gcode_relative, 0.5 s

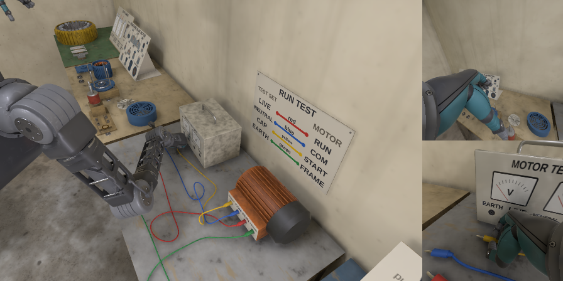R 562 -291 -1, 34 29 -90, 67 -75 1, 1, tips 19 35 106, 20 58 107, 6 44 64, -10 41 57. L 573 318 561, 20 -47 -86, -98 -2 -22, 96, tips 15 12 123, 21 -106 124, 4 -106 125, -13 -107 122. Base. Camera -310 -702 840, 73 20 -65, 26 -96 0

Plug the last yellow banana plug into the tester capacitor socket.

T1 G91 G1 X-1.6 Y1.5 Z18.1 A0.0 B0.0 C0.0 S0.0
T1 M100 (middle) 0.0 0.9 -0.8
T1 M100 (ring) 0.0 1.0 -1.2
